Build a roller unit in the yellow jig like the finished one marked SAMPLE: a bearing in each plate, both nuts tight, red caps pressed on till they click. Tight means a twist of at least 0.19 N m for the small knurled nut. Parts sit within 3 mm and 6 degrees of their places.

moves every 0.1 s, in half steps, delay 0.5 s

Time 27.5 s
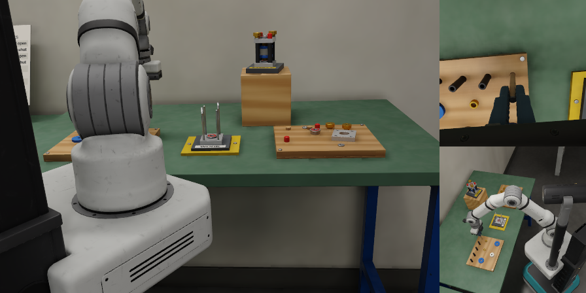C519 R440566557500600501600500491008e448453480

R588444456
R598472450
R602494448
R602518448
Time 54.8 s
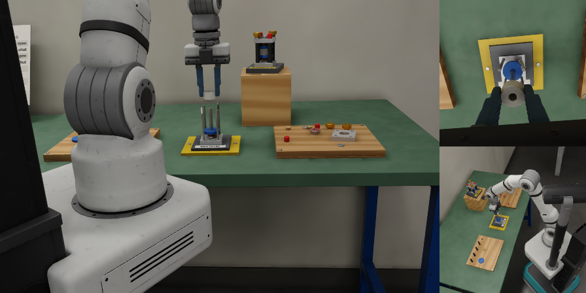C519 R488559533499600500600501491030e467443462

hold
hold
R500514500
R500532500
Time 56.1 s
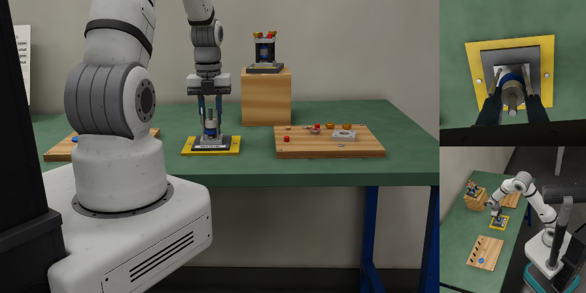C519 R488578533500600500600501491030e471451473

R500500500500500500510
hold
hold
hold
hold
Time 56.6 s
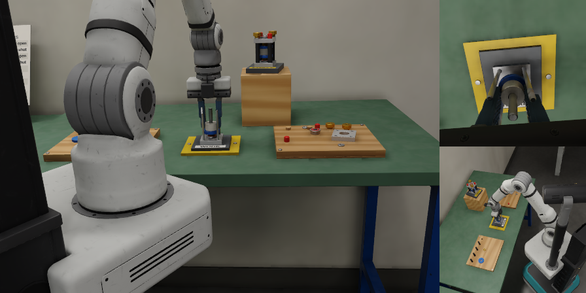C519 R488579533500600500600500491030e471451474

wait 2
R500486500
R500468500
R500442500
R496422500
R474408503
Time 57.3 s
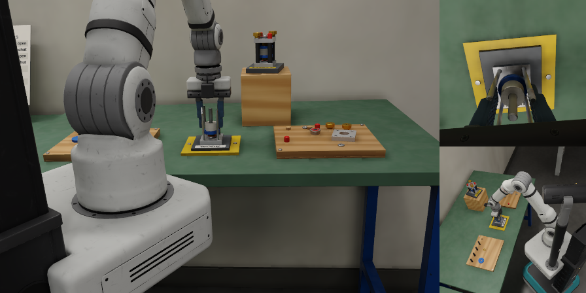C519 R488579533500600500600500491040e471451474

R446410506500500500516
R415438509
R395470514
R384496516
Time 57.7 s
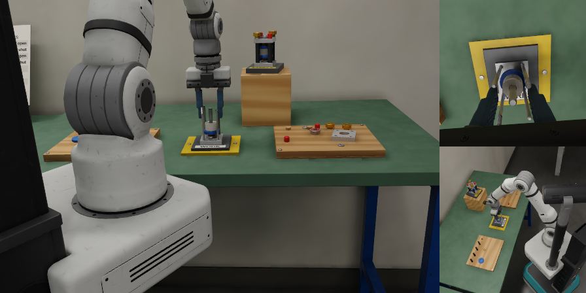C519 R488568533500600500600501491040e469446467

R382512515
R383524514
R384530516
R386536515
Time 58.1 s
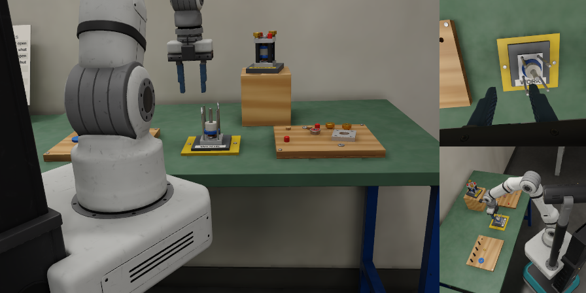C519 R475554535500600501600500491048e463442460

R388540514
R388544514
R389546516
R391548515
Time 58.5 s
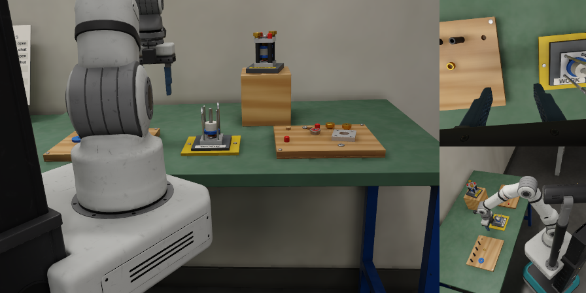C519 R447558539500600500600500491056e451443464

R392548514
R397550513
R403548512
R427538510
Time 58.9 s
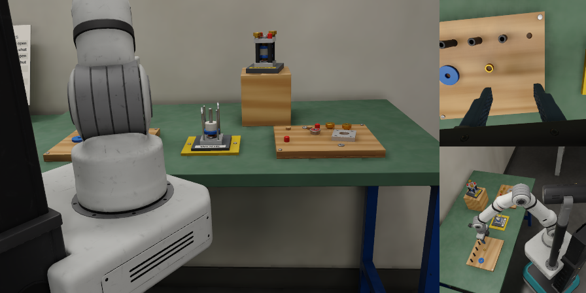C519 R426566541500600500600500491056e443447470

R455524505
R480510502
R494502501
hold
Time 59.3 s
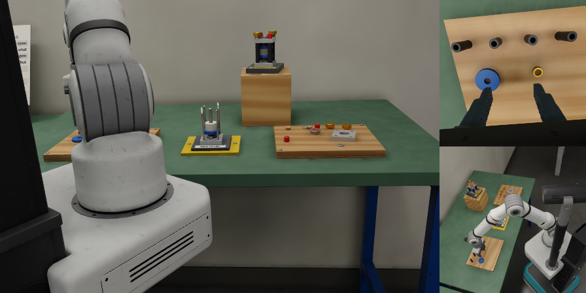C519 R401577544500600500600500491056e428458480

hold
R502516499
R502532499
R500536500
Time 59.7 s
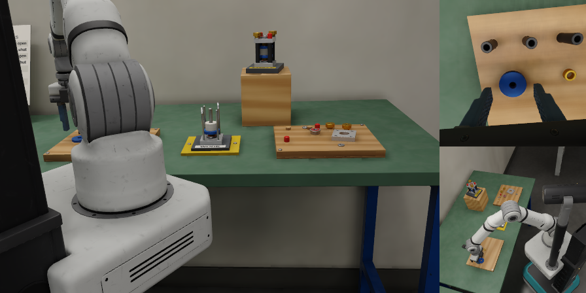C519 R394580545500600500600500491056e425461481

R500528500
R500516500
hold
hold
R500498500500500500460
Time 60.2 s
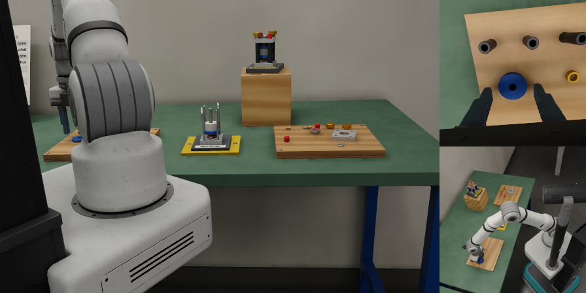C519 R395585545500600500600500491056e424463484

R500498500500500500460
R500500500500500500460
R500500500500500500460
R500500500500500500490
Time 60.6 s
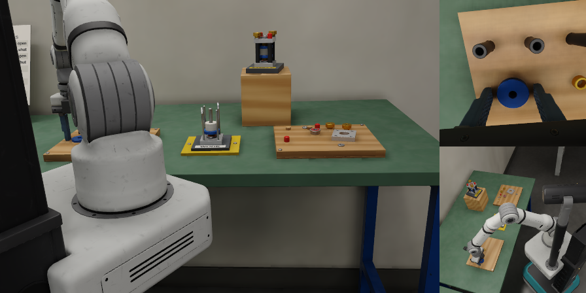C519 R395588545500600500600500491056e423464485

R500500500500500500490
R500500500500500500490
hold
hold
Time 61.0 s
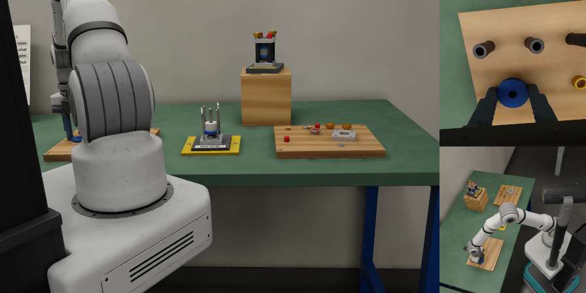C519 R395587545500600500600500491042e423464485

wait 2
R503488498
R511472498
R530454496
R556442493
R582440490
R597444488
R603454487
R608460486
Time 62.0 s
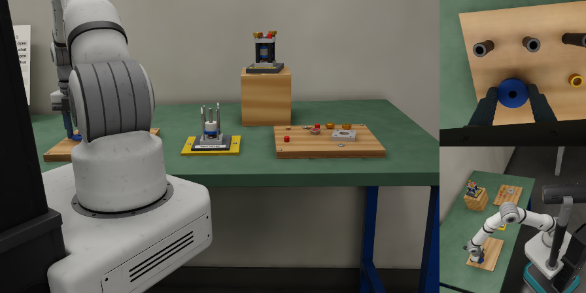C519 R396583545500600500600500491042e426461482

R609464485
R611466484
R612470486
R612472486
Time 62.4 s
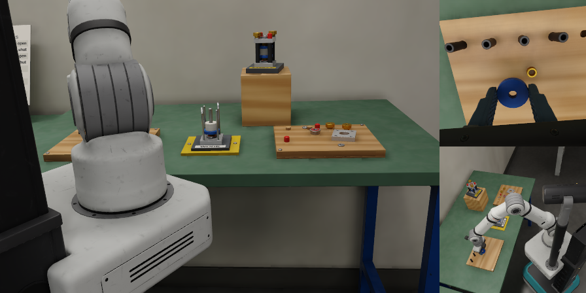C519 R411573543499600500600501491042e434453476

R612476486
R612476486
R614478485
R614480485
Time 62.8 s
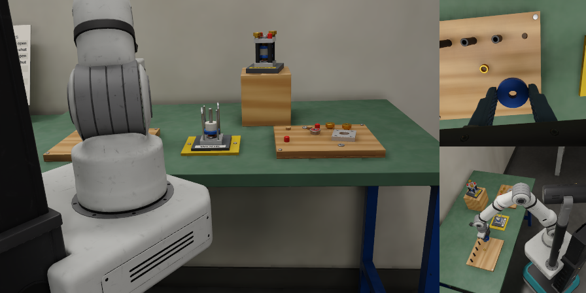C519 R437564540499600500600501491042e449445468

R610480487
R601482488
R576488491
R548494495
